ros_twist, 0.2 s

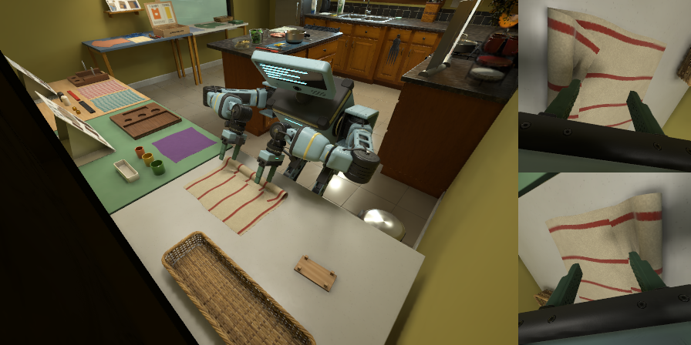R 545 -118 86, 48 0 -88, -88 0 -48, 70. L 547 103 85, 47 0 -88, 88 -1 47, 69. Base. Camera 1079 597 737, -55 -53 -65, -69 72 -1

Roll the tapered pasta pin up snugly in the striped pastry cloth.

right_twist: {linear: {x: -0.034, y: 0.006, z: 0.034}, angular: {x: -0.04, y: -0.96, z: 0.00}}
right_gripper: {position: 0.075}
left_twist: {linear: {x: -0.029, y: -0.004, z: 0.034}, angular: {x: 0.01, y: -0.96, z: 0.00}}
left_gripper: {position: 0.075}
cmd_vel: {linear: {x: 0.000, y: 0.000}, angular: {z: 0.00}}
